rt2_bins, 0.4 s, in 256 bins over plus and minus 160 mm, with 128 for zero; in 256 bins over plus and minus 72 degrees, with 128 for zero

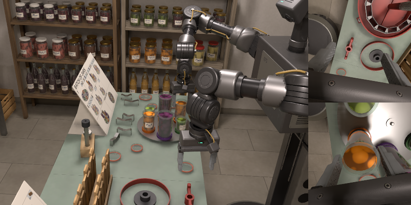R 418 -298 121, 0 0 -100, 99 13 0, 68. L 503 389 299, 0 0 -100, 100 -1 0, 87. Base. Camera 741 1193 993, -11 -86 -50, -99 10 4

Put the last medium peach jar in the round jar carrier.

0 128 129 115 128 128 128 121 128 128 128 128 128 128 53 128 128 128
